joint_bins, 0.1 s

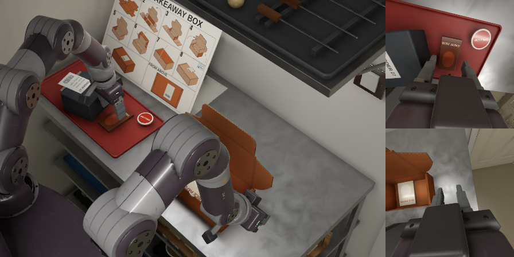R joints 2 13 37 118 -2 -26 1, 468 -198 160, 61 0 -79, 0 -100 0, 33. L joints 26 44 30 72 6 28 -31, 497 387 63, 12 0 -99, -1 -100 0, 64. Torso joints 803. Base. Camera -165 -621 1311, 46 47 -75, 71 -71 0

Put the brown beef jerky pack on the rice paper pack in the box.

128 128 128 128 128 128 128 89 128 134 128 124 128 126 128 173 128 128 128 128
